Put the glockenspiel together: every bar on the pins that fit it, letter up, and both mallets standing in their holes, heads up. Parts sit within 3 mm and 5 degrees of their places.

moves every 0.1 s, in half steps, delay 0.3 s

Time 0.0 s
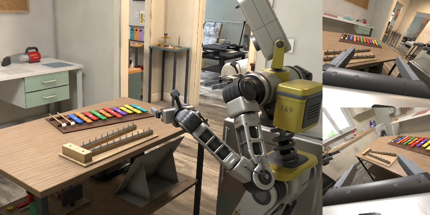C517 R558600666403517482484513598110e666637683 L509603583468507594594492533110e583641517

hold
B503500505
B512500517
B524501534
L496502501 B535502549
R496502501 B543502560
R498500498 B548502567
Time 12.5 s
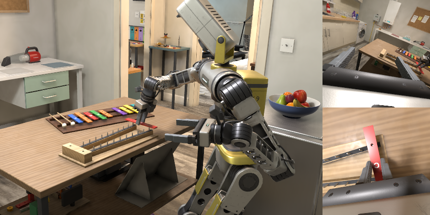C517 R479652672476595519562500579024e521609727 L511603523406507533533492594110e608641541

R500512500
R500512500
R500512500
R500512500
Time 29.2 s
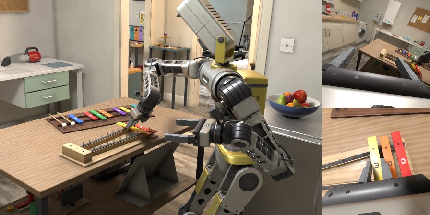C517 R468651658452579538562500578024e494589706 L511603523406507533533492594110e608641541

R500506500
R500510500
R500510500
R500512500
R500512500
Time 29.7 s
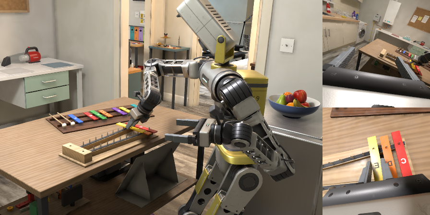C517 R467651657452579538562500578024e494589706 L511603523406507533533492594110e608641541

R499512498
R499512498
R500512500
R500508500
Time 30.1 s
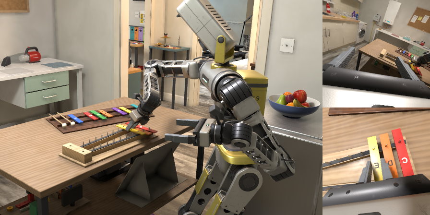C517 R467654658452579538562500578024e494590706 L511603523406507533533492594110e608641541

hold
hold
R500502500500500500510
R500502500500500500504
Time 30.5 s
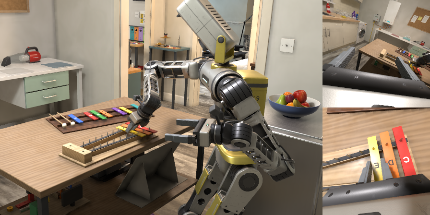C517 R467656657452579538562500579024e493592705 L511603523406507533533492594110e608641541

R501496502
R501486502
R497468503
R492450510500502500500
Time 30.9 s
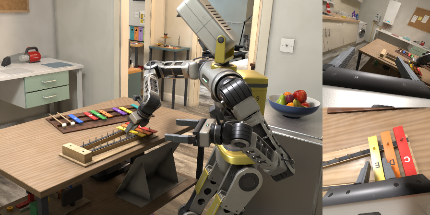C517 R467656657452579538562500578028e493592705 L511603523406507533533492594110e608641541

R476448533500504500500
R453468566501508502500
R436490591501510502500
R431500598501512502500e540482550
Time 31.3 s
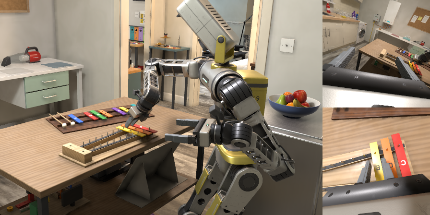C517 R466648659452579539563500578028e494589707 L511603523406507533533492594110e608641541

R432504597503512501500
R432504595503510501500
R432506597501510502500
R432506597501512502500
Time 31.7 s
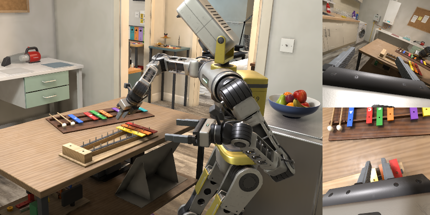C517 R453646678454578543569500573028e502584718 L511603523406507533533492594110e608642541

R431506595501512502500
R432506593501510502500e500498500
R433506594501510502500e493496494
R431504595501510502500
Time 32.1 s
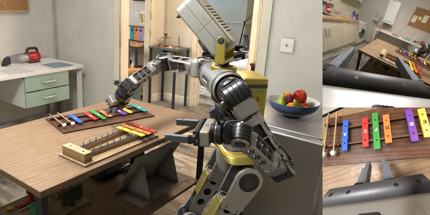C517 R438647699458577547574500567028e508584723 L511603523406507533533492594110e608642540

R439504583501510502500
R452504564501508502500
R471504538
R487502515
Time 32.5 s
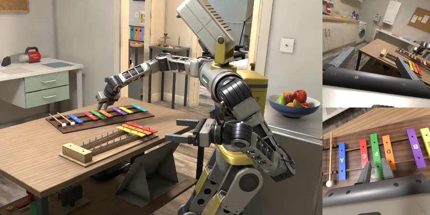C517 R424648719461577551580500561028e507584723 L511603523406507533533492594110e608642541

hold
R499500498500500500500
hold
hold
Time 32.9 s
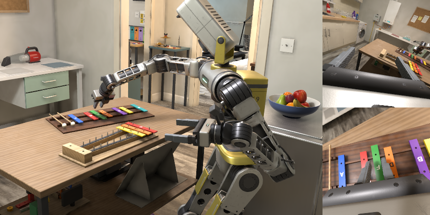C517 R418649727462577552581500559028e504585720 L511603523406507533533492594110e608642541

R501512497500500500506
R501524497
R500542500
R501550502
R500540500
R500522500
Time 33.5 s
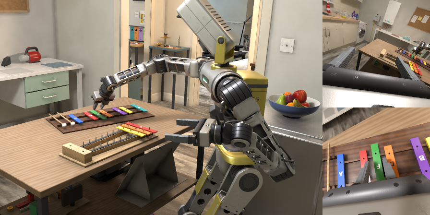C517 R418651726462577552581500558034e504586720 L511603523406507533533492594110e608642541

hold
hold
hold
R500500500500500500480
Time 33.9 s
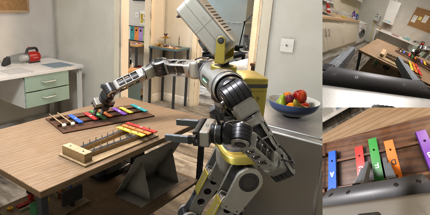C517 R418659726462577552581500558034e503590718 L511603523406507533533492594110e608642541

hold
hold
hold
R500494500
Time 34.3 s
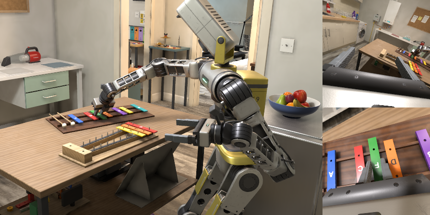C517 R418659726462577552581500558024e503590718 L511603523406507533533492594110e608642541

R500482500
R502460495
R509440485500498500500
R522438461500496500500
R540456429500492500500e514472516
